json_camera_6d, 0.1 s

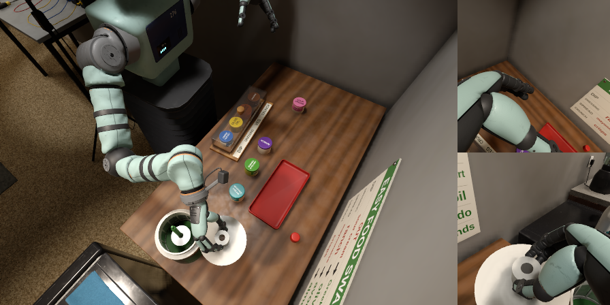R -19 208 568, 58 58 56, -35 81 -48, 28, tips 13 18 104, 18 60 105, 3 59 105. L 72 -310 564, 18 98 -1, -89 16 -43, 81, tips 13 10 103, 18 -89 104, 3 -89 105. Camera 778, -4 -52 -86
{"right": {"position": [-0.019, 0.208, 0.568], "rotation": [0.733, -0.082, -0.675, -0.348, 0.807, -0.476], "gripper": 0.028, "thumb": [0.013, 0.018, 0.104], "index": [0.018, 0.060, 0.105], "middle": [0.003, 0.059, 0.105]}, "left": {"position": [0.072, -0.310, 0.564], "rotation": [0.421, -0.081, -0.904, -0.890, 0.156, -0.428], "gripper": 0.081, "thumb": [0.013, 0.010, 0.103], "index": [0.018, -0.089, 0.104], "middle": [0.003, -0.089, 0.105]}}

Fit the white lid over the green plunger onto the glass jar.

{"right": {"position": [-0.053, 0.185, 0.541], "rotation": [0.766, -0.161, -0.622, -0.227, 0.838, -0.496], "gripper": 0.014, "thumb": [0.015, 0.037, 0.100], "index": [0.017, 0.047, 0.102], "middle": [0.004, 0.052, 0.103]}, "left": {"position": [0.071, -0.310, 0.564], "rotation": [0.421, -0.081, -0.904, -0.890, 0.157, -0.428], "gripper": 0.081, "thumb": [0.013, 0.010, 0.103], "index": [0.018, -0.089, 0.104], "middle": [0.003, -0.089, 0.105]}}
